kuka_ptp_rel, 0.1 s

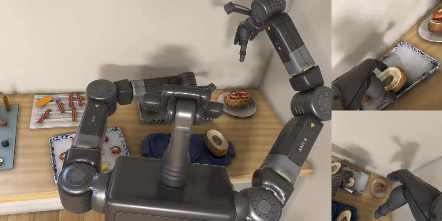R joints 133 32 -74 70 -98 103 -143, 560 -203 1226, 0 0 -100, 100 0 0, 96, tips 15 -12 123, 21 106 124, 4 106 125, -13 107 122, -28 104 102. L joints 104 5 -91 74 59 -83 79, 619 -42 899, 0 0 -100, -99 -14 0, 70, tips 15 -2 125, 24 -86 126, 6 -88 125, -10 -40 66, -21 -39 59. Torso joints 187. Base. Camera -426 58 1732, 77 -3 -63, 5 -99 11

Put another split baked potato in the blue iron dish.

L: GRIP(51.6)
L: SET_thumb({thumb_x 0.5, thumb_y -3.8, thumb_z 0.0})
L: SET_index({index_x -0.5, index_y 2.2, index_z 0.0})
L: SET_middle({middle_x 0.0, middle_y 1.7, middle_z -0.5})
L: SET_ring({ring_x 0.0, ring_y 0.0, ring_z -1.0})
L: SET_little({little_x 0.4, little_y 0.0, little_z -1.5})
